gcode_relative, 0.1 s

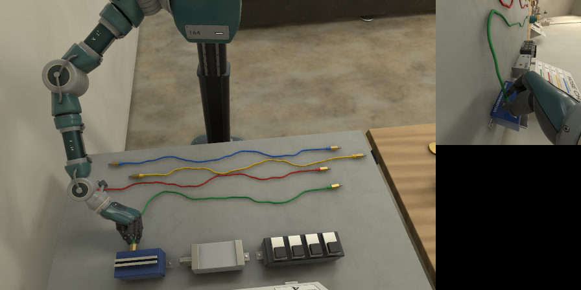R 672 -177 44, 71 19 -68, -25 97 0, 2, tips 17 35 124, 16 59 126, 7 46 62, -10 43 56, -22 42 51. Base. Camera 843 141 910, -53 -8 -85, -10 99 -4

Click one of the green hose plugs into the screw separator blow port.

G91 G1 X-4.1 Y-1.5 Z6.2 A0.0 B0.1 C-0.2 S4.3
M100 (thumb) 0.1 -2.0 0.1
M100 (index) 0.2 1.0 0.3
